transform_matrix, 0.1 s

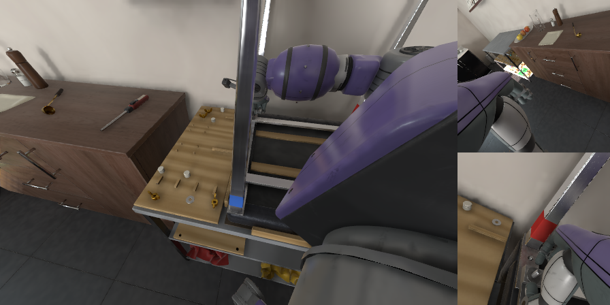R 440 -518 80, 3 1 -100, 23 -97 0, 19, tips 17 23 106, 17 70 108, 7 44 69, -10 41 61. L 435 407 465, 0 0 -100, -100 0 0, 96, tips 15 12 123, 21 -106 124, 4 -106 125, -13 -107 122. Base. Head -50 45. Camera 178 -62 411, 45 -54 -71, -77 -64 0
right matrix: 0.972 0.231 0.032 0.440 0.231 -0.973 0.008 -0.518 0.033 0.000 -0.999 0.080; gripper: 0.019; thumb: 0.017 0.023 0.106; index: 0.017 0.070 0.108; middle: 0.007 0.044 0.069; ring: -0.010 0.041 0.061
left matrix: 0.000 -1.000 -0.001 0.435 -1.000 0.000 0.000 0.407 0.000 0.001 -1.000 0.465; gripper: 0.096; thumb: 0.015 0.012 0.123; index: 0.021 -0.106 0.124; middle: 0.004 -0.106 0.125; ring: -0.013 -0.107 0.122
base: 0.000 0.000 0.000
head: -0.872 0.787

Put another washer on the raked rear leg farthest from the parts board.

right matrix: 0.972 0.231 0.032 0.440 0.231 -0.973 0.007 -0.518 0.033 0.000 -0.999 0.080; gripper: 0.020; thumb: 0.017 0.022 0.106; index: 0.017 0.071 0.108; middle: 0.007 0.043 0.073; ring: -0.010 0.041 0.065
